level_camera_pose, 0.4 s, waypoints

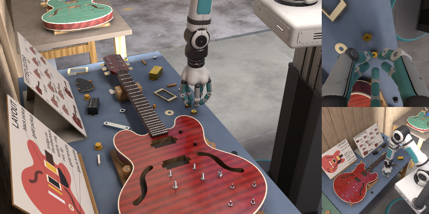R 104 743 1128, 0 100 0, 63 0 -78, 28, tips 0 -22 147, 21 -7 146, 13 18 147, -13 18 147, -21 -7 146. Base. Camera 802, -2 56 83, 100 3 0
R526686532500600500563500422028t500500500i500500500m500500500r500500500l500500500 B500500500

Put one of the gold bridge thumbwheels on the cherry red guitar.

R525696532500600500563500423028
